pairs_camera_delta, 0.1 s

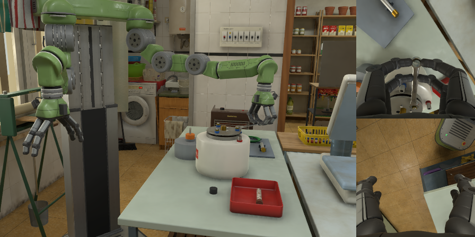R -373 84 983, -2 98 21, 49 -17 86, 126, tips 19 -86 139, 18 86 140, -18 86 139, -18 -86 139. L 357 29 1400, -4 98 19, 58 18 -79, 13, tips 18 16 130, 18 -14 130, -18 -11 130, -18 11 130. Base. Camera 503, 1 -98 -21

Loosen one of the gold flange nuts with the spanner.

R: position x=+0 y=+0 z=+0 thumb thumb_x=+0 thumb_y=+0 thumb_z=+0 index index_x=+0 index_y=+0 index_z=+0 middle middle_x=+0 middle_y=+0 middle_z=-1 ring ring_x=+0 ring_y=+0 ring_z=+0 | L: position x=-4 y=+1 z=-3 rotation rx=-0.1 ry=-0.3 rz=-0.1 grip=-13 thumb thumb_x=+0 thumb_y=-12 thumb_z=-8 index index_x=+0 index_y=+20 index_z=-13 middle middle_x=+0 middle_y=+18 middle_z=-12 ring ring_x=+0 ring_y=-18 ring_z=-11 | base forward=+0 left=+0 turn_left=+0.0
